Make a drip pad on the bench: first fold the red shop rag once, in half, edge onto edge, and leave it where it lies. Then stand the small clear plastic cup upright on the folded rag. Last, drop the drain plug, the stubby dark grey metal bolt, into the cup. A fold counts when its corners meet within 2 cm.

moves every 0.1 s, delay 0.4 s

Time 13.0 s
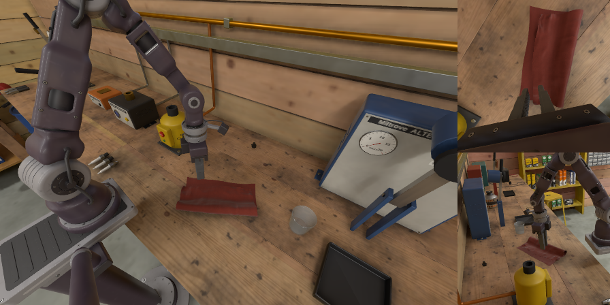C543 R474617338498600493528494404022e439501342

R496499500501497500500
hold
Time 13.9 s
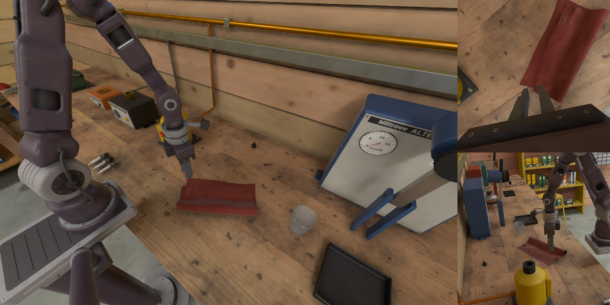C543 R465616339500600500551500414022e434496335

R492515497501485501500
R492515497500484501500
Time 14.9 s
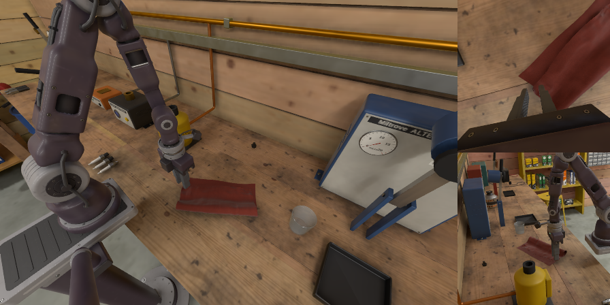C543 R459629337500600500578500437025e444501339

hold
R500499500500500500475
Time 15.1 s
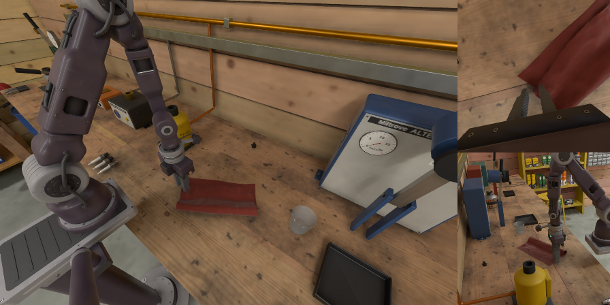C543 R459633337500600500578500437025e448504341

hold
R500500500
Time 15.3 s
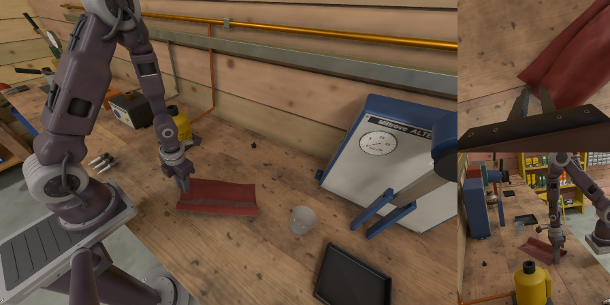C543 R459634336500600500578500437025e450506342

hold
hold
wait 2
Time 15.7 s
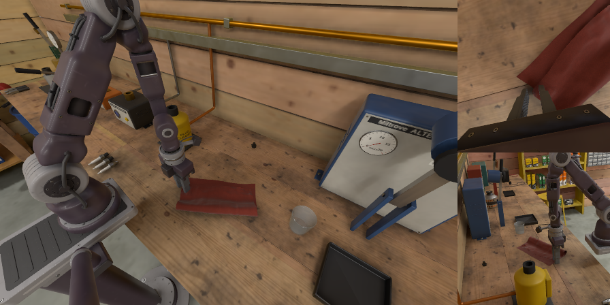C543 R459634336500600500578500437025e450506341

hold
R501496502499501499500
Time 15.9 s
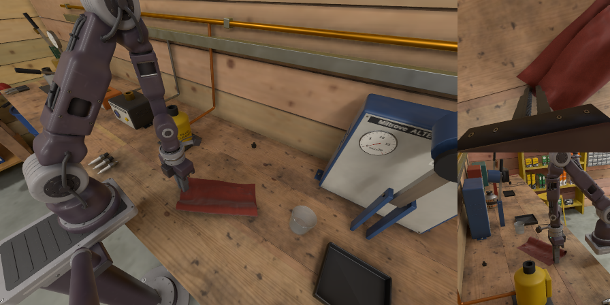C543 R459634336500600500578500437002e450506341

R502491505498502498500
R503487511496503496500
R504486516494505494500
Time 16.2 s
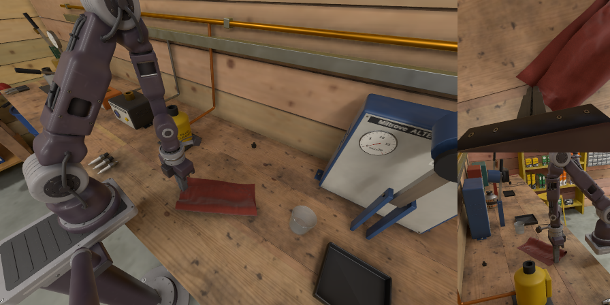C543 R459634336500600500578500437002e450506341

R505493520492506492500
R506502522492507491500
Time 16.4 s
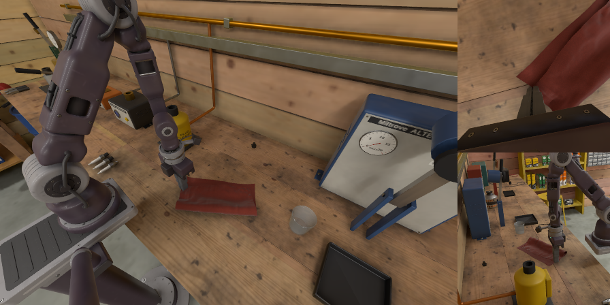C543 R459632337501600499577499436002e446505343

R505507519493506491500
R504509515495505493500
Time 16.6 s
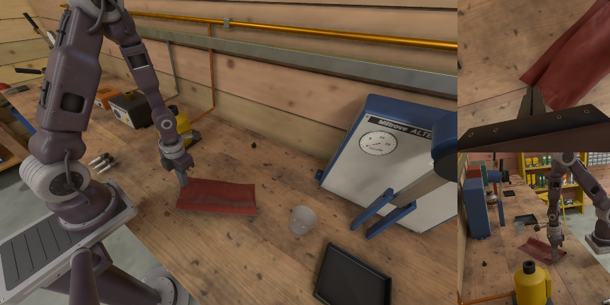C543 R460629341505600495575493434002e437504347

R503509511497503495500
R502508509
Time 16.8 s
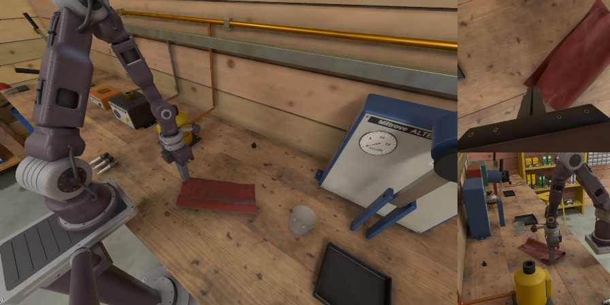C543 R461629344509599490572487432002e432505351

R501505505
R500502502500500500500
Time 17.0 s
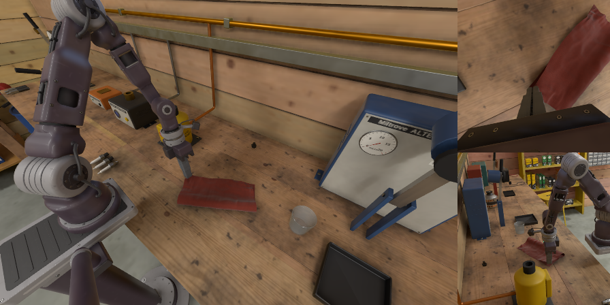C543 R462630348514598484568479430002e424510359

R500500500
hold
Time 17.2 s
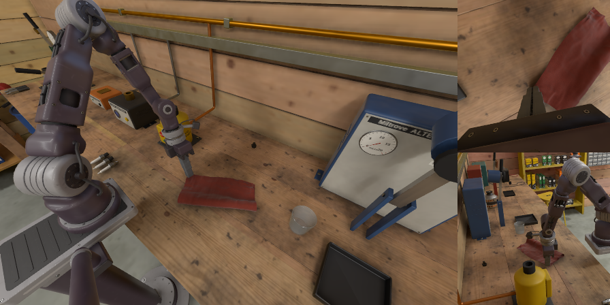C544 R463630355517597482567475430002e420512368

hold
R499500498
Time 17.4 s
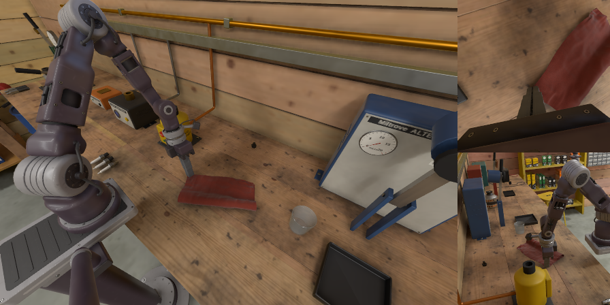C543 R463633351517597482566475429002e419515364

R498500497
R497500497
R497500497500500501514
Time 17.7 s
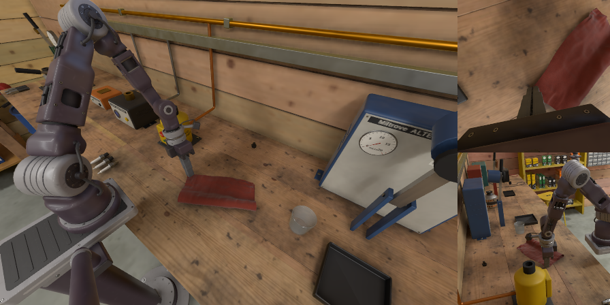C543 R463633351517597482566475429002e419515364

R498499498
hold
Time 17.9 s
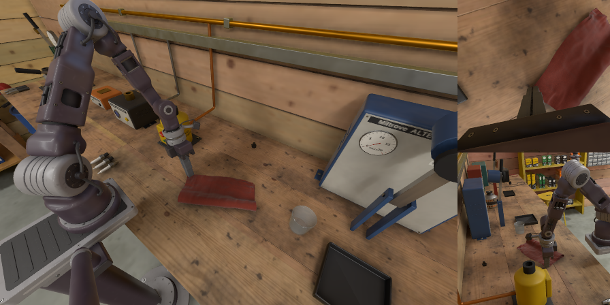C543 R463633351517597482566475429002e419515364

R500500500
R500499500
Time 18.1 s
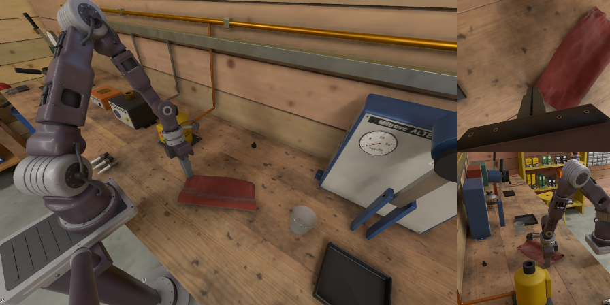C543 R462633350517597482566475429002e419515364

R499494501
R499487502
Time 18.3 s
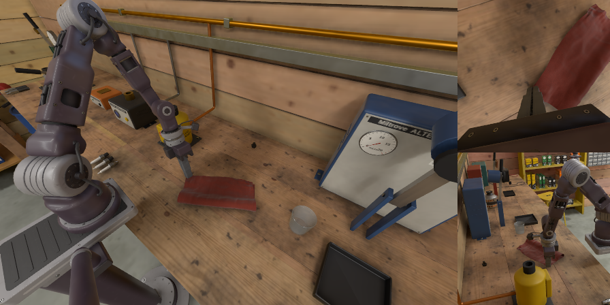C544 R462631355516597482567476430005e420513368

R502476503
R507468503500498500505
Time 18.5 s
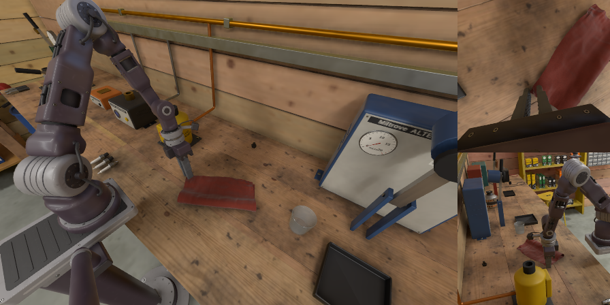C543 R461633349516597482566476429016e420515364

R515471501501493503500
R523479499503487505509
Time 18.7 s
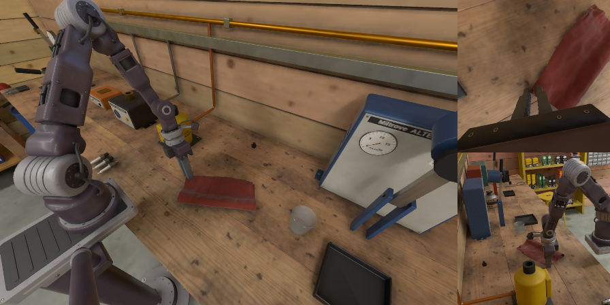C543 R461632350516597482566476429016e419514363

R530482496504484507500
R534482495505483507510
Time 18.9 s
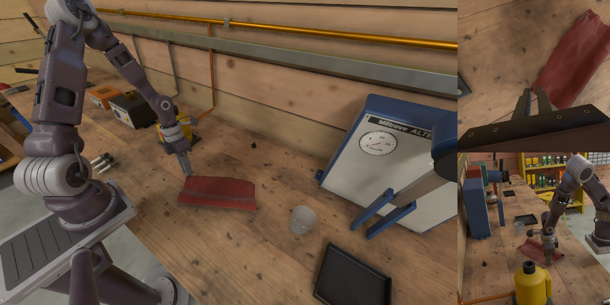C543 R462627350516597482566476429016e417511360

R537481495505484507500e536491474
R536481495504484506503
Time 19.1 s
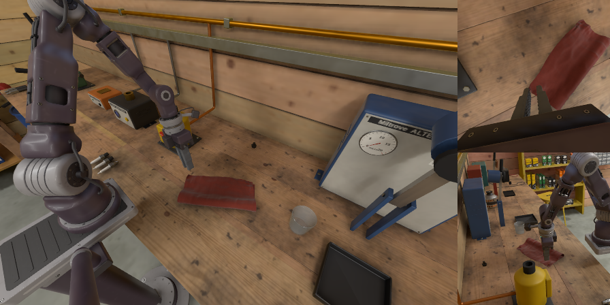C543 R464620351515597484569478431016e417506355

R535482495504485506500
R530484495504487505500
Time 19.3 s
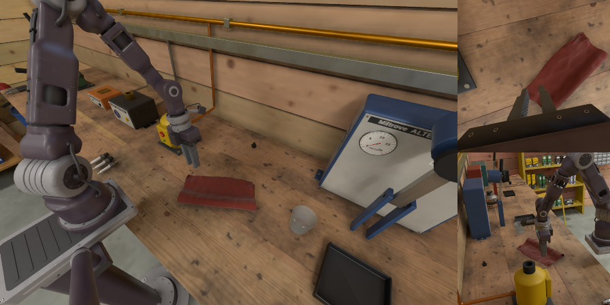C543 R470617350512599488578483439025e425502349

R521489496503491503500
R513493498501494502500
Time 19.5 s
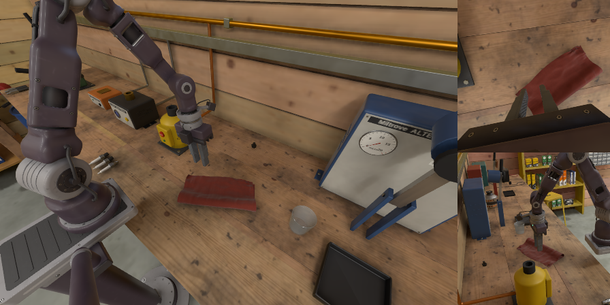C543 R478612349507599493585490449029e433500343

R507497499
R502500499500499500500
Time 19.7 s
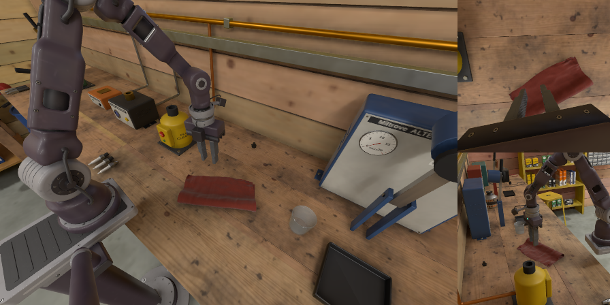C543 R485608348503600497591496459032e439499339

hold
hold
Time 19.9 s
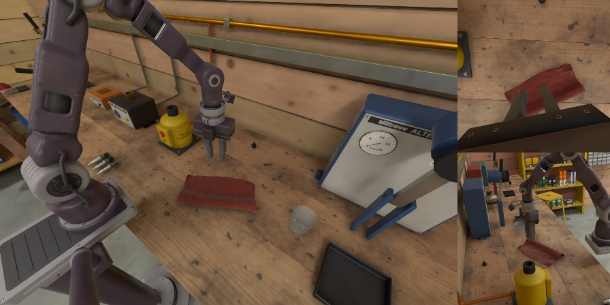C544 R491604352500600499594499467032e444498340

R505500497500501500503
R512501492500503500511
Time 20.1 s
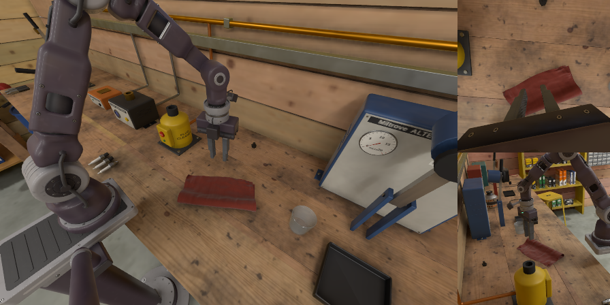C544 R493603352499600499595500470032e446498340

R524503483500505500500
R534503475500506500520
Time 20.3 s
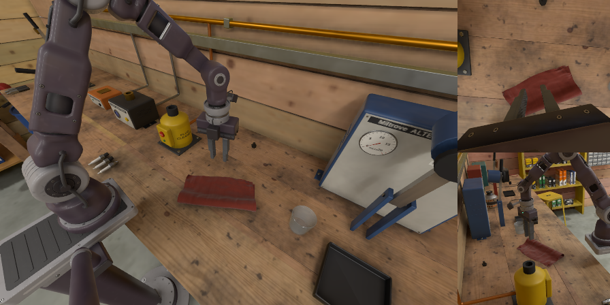C543 R492605346500600500595500468032e445500335

R541504469500508500500
R544504467500509499508
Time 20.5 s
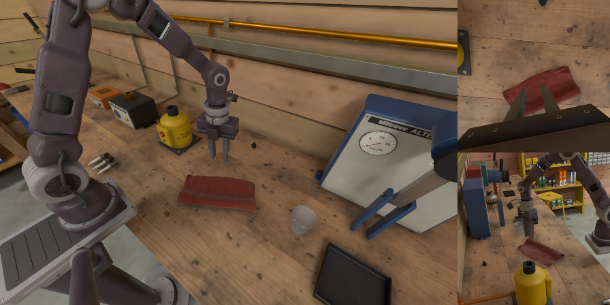C543 R493605346500600500595500468032e445500335

R545504466500509499500
R546504466500509499509
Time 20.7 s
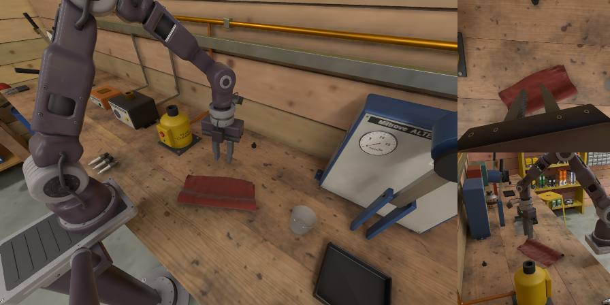C543 R497606343500600500594500465040e449501334

R546505466500508499500
R546505465500508499509
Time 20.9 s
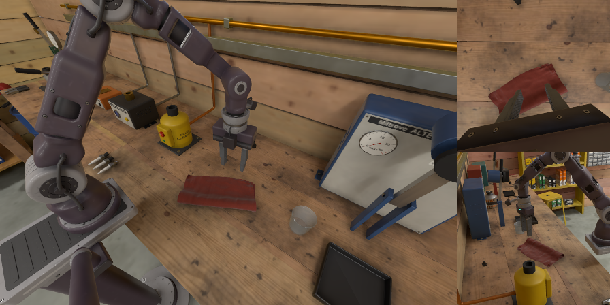C543 R506606336499600500591501460052e456504332

R547505465500509499500
R546505466499509499507
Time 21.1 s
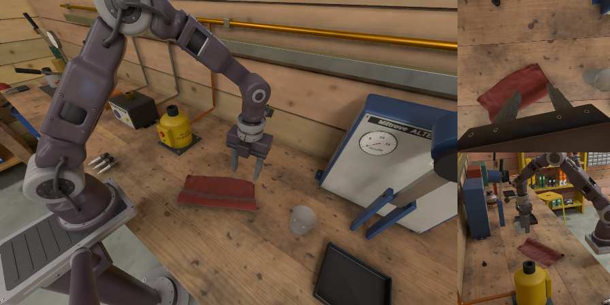C543 R515607329499600500589501454060e463508329

R543504469499508499500
R539504473500507499503
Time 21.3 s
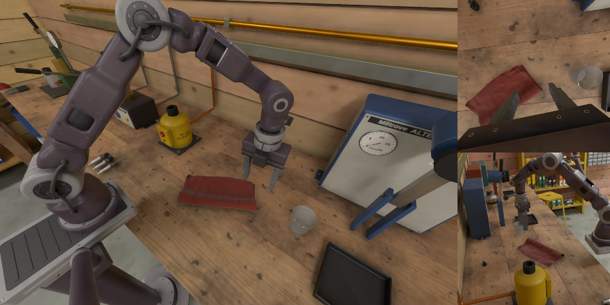C543 R525608322499600500586501448069e470513325

R529503479500506499500
R518502487500504499500
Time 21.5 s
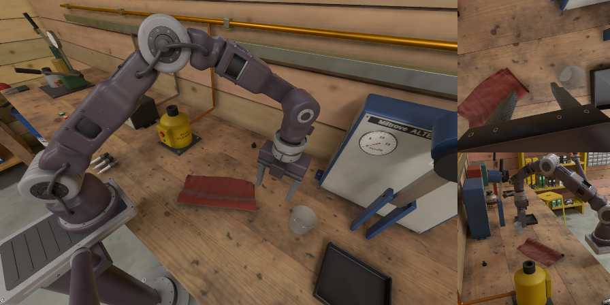C543 R535609314499600501582501443078e478520321

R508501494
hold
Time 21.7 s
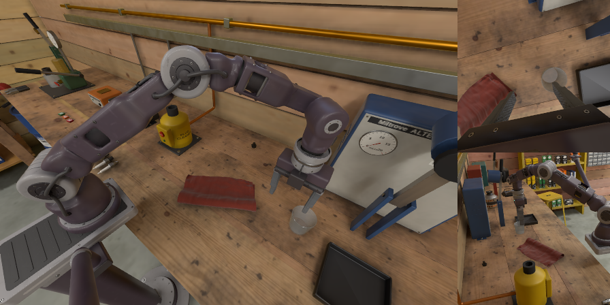C543 R544610308499600500578501438085e485528316

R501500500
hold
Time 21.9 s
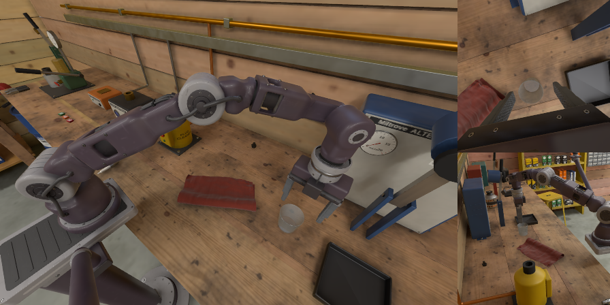C544 R551609309499600500577501436088e491534317

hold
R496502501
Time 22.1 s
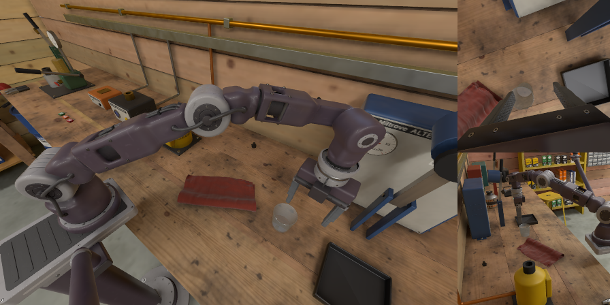C543 R552611301499600500575501433088e491539310

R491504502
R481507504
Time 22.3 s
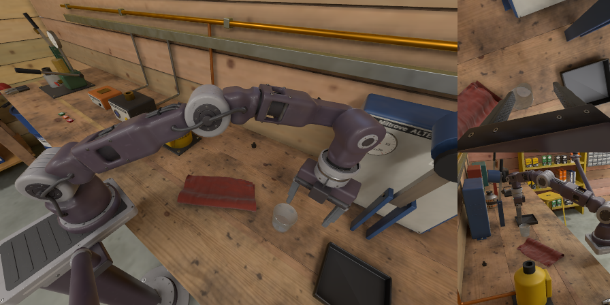C543 R552611301500600500575501434088e491539310

R474511506500500499497
R476517505
R483521503499500500500e495495512
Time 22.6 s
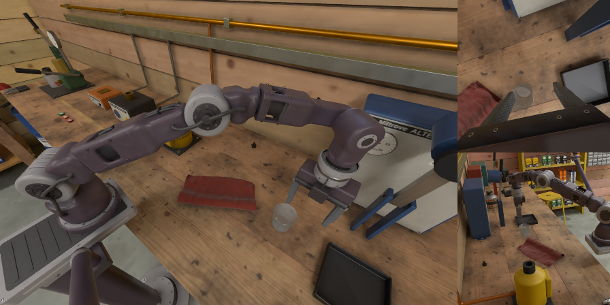C544 R553609308500600500576500435088e492536316

R492525502499500501497
R497526500
